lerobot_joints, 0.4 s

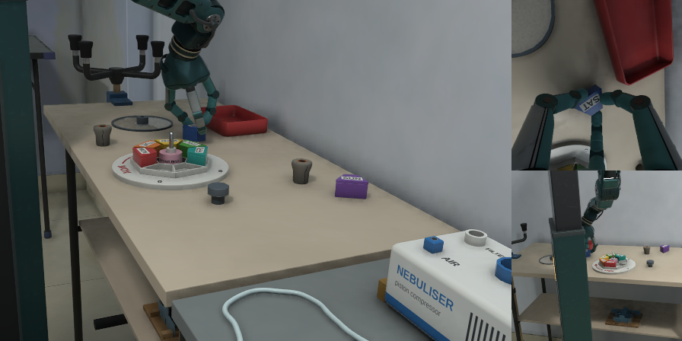R joints -93 21 52 35 -70 57, 10 449 39, 7 33 -94, 94 28 17, 27, tips 0 -25 152, 12 7 148, -23 13 152. Torso joints 812. Base. Camera 817 -460 338, -56 77 -31, 80 60 5
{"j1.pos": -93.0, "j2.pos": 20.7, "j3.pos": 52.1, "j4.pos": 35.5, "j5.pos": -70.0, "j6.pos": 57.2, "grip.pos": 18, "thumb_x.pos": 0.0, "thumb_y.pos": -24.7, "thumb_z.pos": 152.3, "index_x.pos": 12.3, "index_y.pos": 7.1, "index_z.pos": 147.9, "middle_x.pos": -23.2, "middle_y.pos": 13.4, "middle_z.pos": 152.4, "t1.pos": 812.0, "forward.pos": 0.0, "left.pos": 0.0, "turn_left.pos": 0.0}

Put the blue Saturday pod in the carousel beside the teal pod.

{"j1.pos": -92.9, "j2.pos": 18.1, "j3.pos": 66.6, "j4.pos": 32.1, "j5.pos": -83.3, "j6.pos": 57.4, "grip.pos": 10, "thumb_x.pos": 0.0, "thumb_y.pos": -18.4, "thumb_z.pos": 150.5, "index_x.pos": 15.4, "index_y.pos": 8.9, "index_z.pos": 149.8, "middle_x.pos": -14.8, "middle_y.pos": 9.0, "middle_z.pos": 149.6, "t1.pos": 812.0, "forward.pos": 0.0, "left.pos": 0.0, "turn_left.pos": 0.0}
